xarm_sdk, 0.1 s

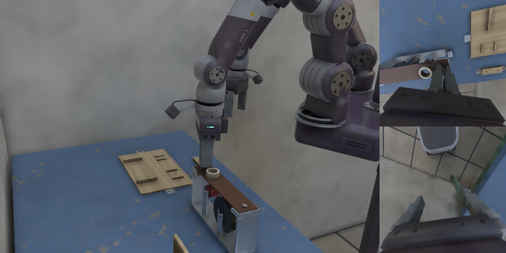R 413 -17 106, 0 0 -100, 0 100 0, 94. L 253 453 136, 1 1 -100, 62 -79 0, 10. Base. Camera -167 1170 550, 51 -78 -37, -83 -56 3
right.set_servo_cartesian([412.9, -17.3, 106.0, -179.9, -0.1, -180.0])
right.set_gripper_position(850)
left.set_servo_cartesian([252.6, 453.2, 135.7, -179.9, -0.6, 38.2])
left.set_gripper_position(87)
base.move(0.0, 0.0, 0.0)

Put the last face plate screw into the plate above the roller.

right.set_servo_cartesian([412.9, -17.4, 106.0, -179.9, -0.1, -180.0])
left.set_servo_cartesian([252.4, 453.4, 130.6, -179.9, -0.7, 38.2])
left.set_gripper_position(45)
base.move(0.0, -0.1, 0.0)
